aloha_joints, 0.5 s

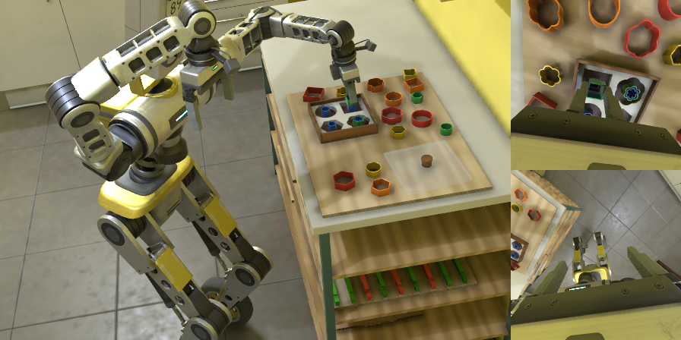R joints 161 28 -115 87 -31 107 -126, 315 -132 417, 0 0 -100, 0 -100 0, 110. L joints 126 101 -119 113 -99 94 53, 326 488 74, 9 8 -99, 65 -76 0, 29. Torso joints 337. Base. Camera 1130 -1105 1247, -47 63 -62, 85 52 -11
[2.202, 1.760, -2.078, 1.968, -1.732, 1.646, 0.931, 0.27, 2.802, 0.484, -2.015, 1.518, -0.536, 1.871, -2.194, 1.00, 0.337, 0.000, 0.000, 0.000]

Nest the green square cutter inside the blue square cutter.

[2.154, 1.767, -2.118, 1.968, -1.761, 1.563, 0.935, 0.24, 2.802, 0.484, -2.015, 1.518, -0.536, 1.871, -2.194, 1.00, 0.337, 0.000, 0.000, 0.000]
